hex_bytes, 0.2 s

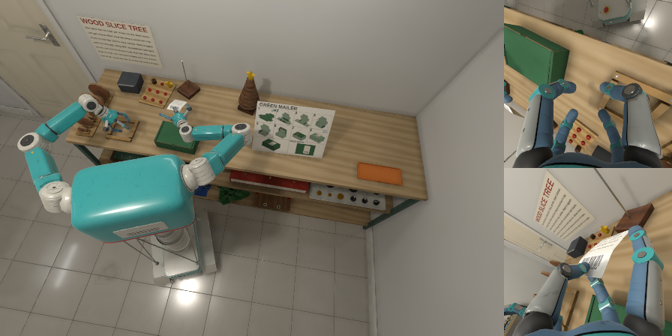R -375 1207 950, -46 19 87, 4 98 -19, 0, tips 0 -5 122, 76 0 121, 0 4 123, -83 0 119. L -636 1219 843, 41 91 6, -53 29 -80, 50, tips 0 32 123, 32 0 123, 0 -31 123, -32 0 123. Base. Camera 2176, 4 90 44, 100 -5 0

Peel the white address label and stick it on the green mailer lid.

800800800800800800FFF80080080080080080080080080080080080080080080080080080099D80080080080080080080080080080080080080384167A
